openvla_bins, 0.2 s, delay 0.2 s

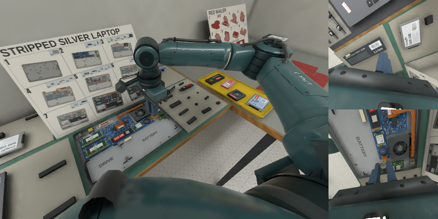R -42 5 473, 1 70 72, -61 -56 55, 18. L -462 122 288, 0 70 71, 4 -71 70, 0. Base. Head -20 46. Camera 402, 0 -70 -72

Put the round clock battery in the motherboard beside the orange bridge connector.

126 133 132 128 128 128 21 128 128 128 128 128 128 1 128 128 128 128 128
